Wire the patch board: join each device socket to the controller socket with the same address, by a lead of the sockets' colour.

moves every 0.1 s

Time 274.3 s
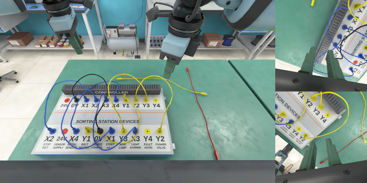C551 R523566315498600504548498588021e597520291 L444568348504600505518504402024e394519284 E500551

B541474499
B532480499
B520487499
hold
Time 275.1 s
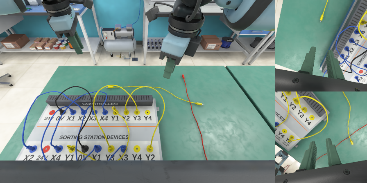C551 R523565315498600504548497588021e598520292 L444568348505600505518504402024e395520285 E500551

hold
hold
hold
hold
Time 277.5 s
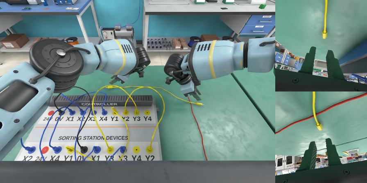C551 R572616331568571482526500597021e587540299 L464618356430571509488500401024e454550299 E500551

R500518500499499497500 L501518500500501503500e509521496
R500508500 L500508500500501502500
hold
hold
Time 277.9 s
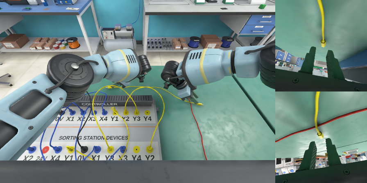C551 R572624331571568482525500597021e584544301 L464625356427568509487500401024e457556299 E500551

hold
hold
hold
R500499500
hold
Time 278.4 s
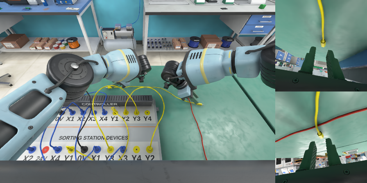C551 R572623331571568482525500597021e584544300 L464625356427568509487500401024e456556299 E500551

hold
hold
R503502499500499500500 L497502500
R506505498500498500500 L494505500500501500500
R508508497500497500500 L493508500500502500500
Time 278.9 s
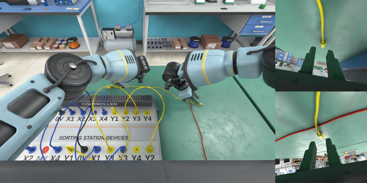C551 R574625331571568484523500597021e585544300 L462626356427568510486500401024e455556299 E500551

R508510498 L494509500
R506509499500499500500 L495509501500501499500
R504509499 L496509501
R502508499 L497508500
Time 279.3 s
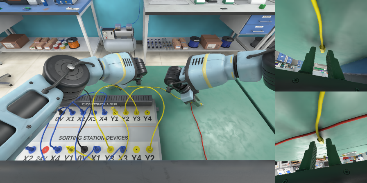C551 R576629330572568485521500598021e586546300 L460630357428569511485500401024e453558299 E500551

R502507499 L499507500
hold
R500501500 L500501500
hold
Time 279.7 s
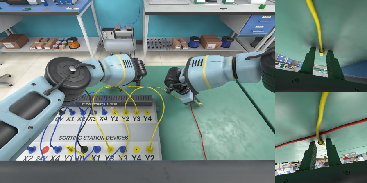C551 R577630330572568485521500598021e586547300 L460631357428569511485500401024e453559299 E500551

R500500500500499500479 L500500500500500500476
hold
hold
hold
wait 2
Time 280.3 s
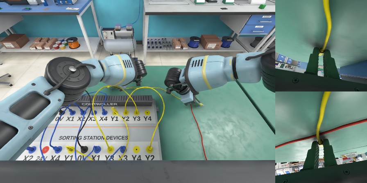C551 R577630330572568485520500598011e586547300 L460631357428569511485500401012e453559299 E500551

R497494501500500501500 L502494500
R495486502500501502500 L505486500501499498500
R492473502502501506500 L507473500502497494500
R488464502503501510500 L508463498503495489500
